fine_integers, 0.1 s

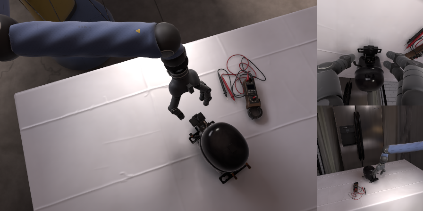R 1019 -431 885, 44 -17 -88, 47 88 6, 83, tips 0 -53 177, 15 55 178, -15 50 178. Camera 1042 -761 1827, -14 28 -95, 89 45 0
101935,-43148,88464,6576,25733,-821,8309,0,-5320,17685,1517,5463,17837,-1517,5015,17834

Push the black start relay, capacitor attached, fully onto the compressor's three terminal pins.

98081,-41548,91701,6592,25815,-841,8922,0,-5638,17657,1517,5560,17792,-1517,5484,17797
